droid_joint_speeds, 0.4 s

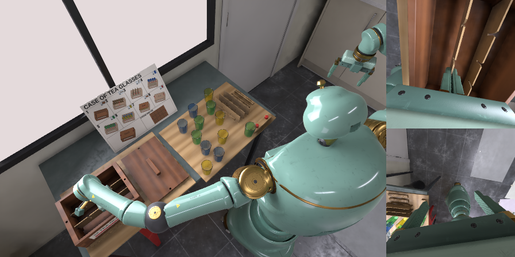R joints 145 78 -102 122 -122 146 -143, 341 -361 317, 1 0 -100, -74 -67 -1, 110. L joints 118 95 -116 53 124 -100 98, 273 768 87, 0 0 -100, 94 33 0, 2. Torso joints 300. Base. Camera -91 465 1066, 50 -14 -85, -35 -94 -5

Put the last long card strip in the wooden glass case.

[0.00, 0.00, 0.00, 0.00, 0.00, 0.00, 0.00, 0.00, -0.11, -0.05, -0.14, -0.05, 0.08, 0.23, -0.13, 1.00, 0.000, 0.000, 0.000, 0.000]
